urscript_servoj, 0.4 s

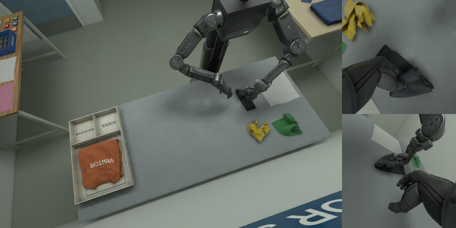R joints 41 59 -73 119 54 -42 3, 406 -142 101, 0 0 -100, 54 84 0, 46, tips 13 11 104, 18 69 106, 3 68 105, -10 69 102, -23 71 92. L joints 68 18 -101 79 75 -70 60, 443 36 50, -65 5 -76, -76 6 65, 8, tips 13 -28 105, 18 -49 106, 3 -48 106, -10 -42 102, -24 -44 92. Torso joints 820. Base. Camera 857 -624 1187, -36 3 -93, 27 96 -7
servoj([0.7198, 1.0341, -1.2811, 2.0750, 0.9414, -0.7307, 0.0605]) # right
rq_move(111) # right
set_thumb([0.013, 0.011, 0.104]) # right
set_index([0.018, 0.069, 0.106]) # right
set_middle([0.003, 0.068, 0.105]) # right
set_ring([-0.010, 0.069, 0.102]) # right
set_little([-0.023, 0.071, 0.092]) # right
servoj([1.1877, 0.3185, -1.7712, 1.3714, 1.3113, -1.2262, 1.0517]) # left
rq_move(231) # left
set_thumb([0.013, -0.028, 0.105]) # left
set_index([0.018, -0.049, 0.106]) # left
set_middle([0.003, -0.048, 0.106]) # left
set_ring([-0.010, -0.042, 0.102]) # left
set_little([-0.024, -0.044, 0.092]) # left
set_torso([0.820])
set_base([0.000, 0.000, 0.0000])

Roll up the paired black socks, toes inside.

servoj([0.7182, 1.0359, -1.2813, 2.0770, 0.9399, -0.7295, 0.0613]) # right
rq_move(110) # right
set_thumb([0.013, 0.010, 0.104]) # right
set_middle([0.003, 0.069, 0.105]) # right
servoj([1.1805, 0.2978, -1.7646, 1.3159, 1.3429, -1.2312, 1.0177]) # left
rq_move(255) # left
set_thumb([0.013, -0.033, 0.104]) # left
set_index([0.018, -0.046, 0.105]) # left
set_middle([0.004, -0.047, 0.104]) # left
set_little([-0.023, -0.044, 0.092]) # left
set_base([0.000, 0.000, -0.0004])
